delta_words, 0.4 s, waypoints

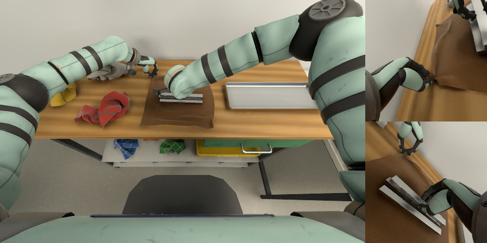R -7 472 381, 0 100 1, 11 -2 99, 11, tips 13 28 104, 18 51 104, 3 52 105. L -141 487 504, 2 100 2, -78 3 -63, 0, tips 13 -37 102, 19 -47 105, 4 -45 103. Base. Head 0 55. Camera 1354, 0 88 47, 100 0 0

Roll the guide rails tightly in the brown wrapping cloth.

R away 2 ccw 1 close 11t500503499i500498499m500499500 L right 0t502492497i498509497m500500500 B500500500 E499500
